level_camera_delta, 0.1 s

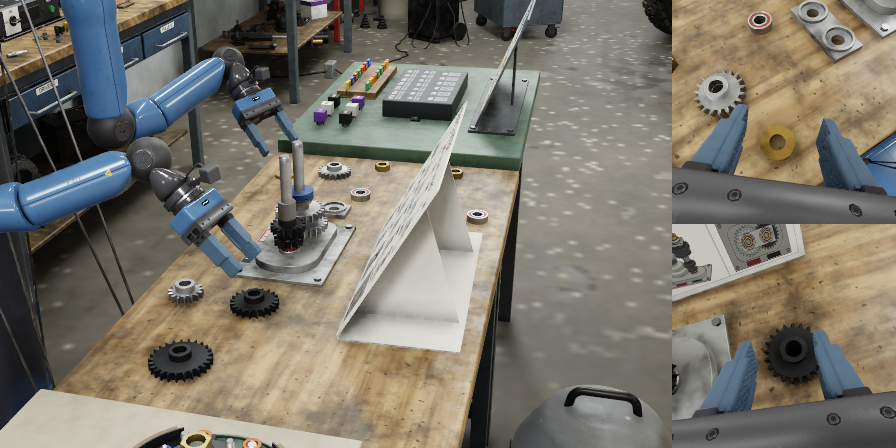R -166 653 1259, 67 68 -30, -40 0 -92, 54. L -141 653 1816, 51 68 -52, -80 17 -57, 66. Base. Camera 734, -1 43 91, 100 2 0

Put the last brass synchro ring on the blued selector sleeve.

R500500500 L495515518487485513500 B500500500
